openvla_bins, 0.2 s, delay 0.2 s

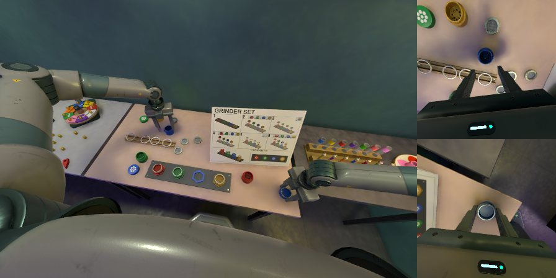R 372 259 668, 0 57 82, 9 82 -57, 54. L -247 -63 817, 0 58 82, 98 -16 11, 66. Base. Head 10 55. Camera 1518, 0 -57 -82

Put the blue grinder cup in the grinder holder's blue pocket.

108 116 118 128 133 135 92 131 104 150 128 128 128 131 128 128 128 128 128
